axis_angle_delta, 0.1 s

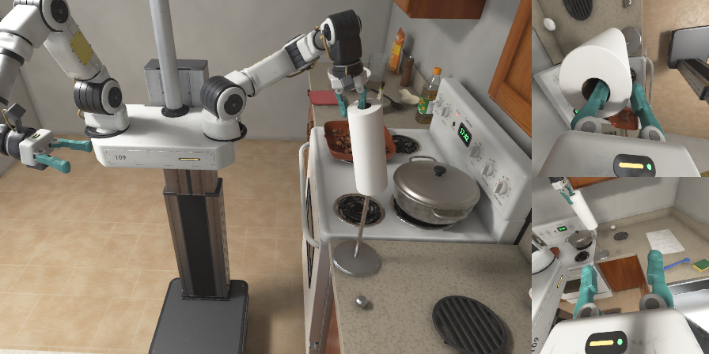R 431 -66 1416, 7 98 -19, 100 -6 8, 72. L 208 517 1420, 10 24 -97, -38 -89 -25, 25. Camera 1064 344 1838, -81 -4 -59, -5 100 0

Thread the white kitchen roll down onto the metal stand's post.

right position: 0.0 0.1 0.0; rotation: 0.28 -0.41 -0.87 0.1
left position: -1.8 -0.5 -0.1; rotation: -0.02 -0.31 0.95 1.6; gripper: 1.6
